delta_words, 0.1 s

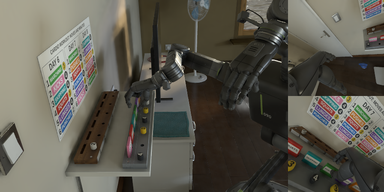R -76 557 987, -34 94 2, -94 -34 6, 27, tips 15 26 125, 23 68 126, 6 68 125, -10 40 66, -21 39 60. L 224 322 596, 0 100 0, 85 0 52, 96, tips 15 12 123, 21 -106 124, 4 -106 125, -13 -107 122, -28 -104 102. Base. Camera 1501, -3 46 89, 100 7 0

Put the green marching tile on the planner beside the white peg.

R down 14 near 1 tipaway 0 close 7t500505500i500496500m501496500r500500499l500500500 L right 0 B500500500
